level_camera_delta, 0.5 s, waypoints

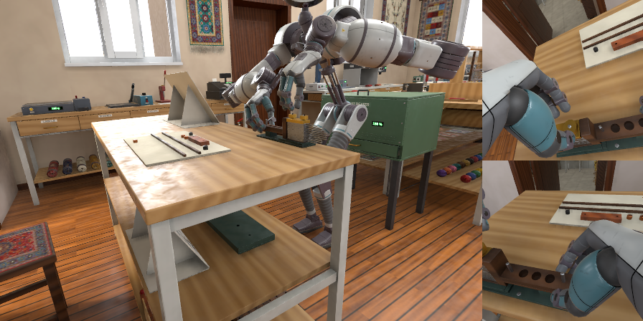R 90 171 1032, 30 82 -49, -86 1 -52, 26, tips 22 35 153, 30 81 154, 6 81 154. L 168 83 908, -2 100 2, 68 0 73, 32, tips 22 -32 153, 33 -84 155, 9 -85 155. Camera 1034, -1 29 96, 100 4 0

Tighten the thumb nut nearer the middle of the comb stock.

R500500500500500500485t503532489i499478493m500489496 L501508499500500500500t501501500i500499500m499500499
